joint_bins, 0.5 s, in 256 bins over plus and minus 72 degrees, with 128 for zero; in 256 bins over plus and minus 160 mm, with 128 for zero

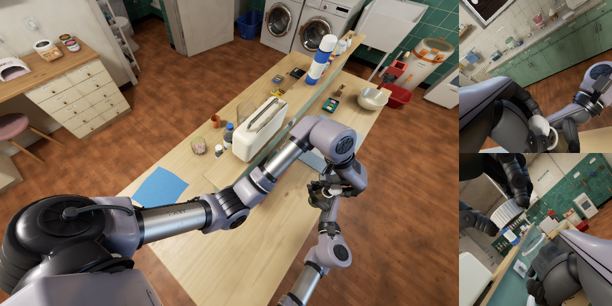R joints 13 -10 67 -95 38 161, 590 30 291, 18 97 -17, 98 -17 8, 0, tips 15 37 121, 21 54 123, 5 43 119, -11 48 120, -32 66 109. L joints 42 -13 81 -160 101 133, 574 -24 391, 0 0 -100, -47 88 0, 29, tips 15 -23 124, 22 -66 125, 5 -68 126, -12 -60 122, -31 -61 109. Torso joints 763. Base. Camera 204 51 921, 34 39 -86, 75 -66 0

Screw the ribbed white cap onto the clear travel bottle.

128 128 128 128 128 129 0 128 128 128 128 128 128 128 128 128 128 128 128 128 128 128 124 130 128 131 123 126 36 128 128 128 128 128 128 128 128 128 128 128 128 128 128 128 128 128 128 128
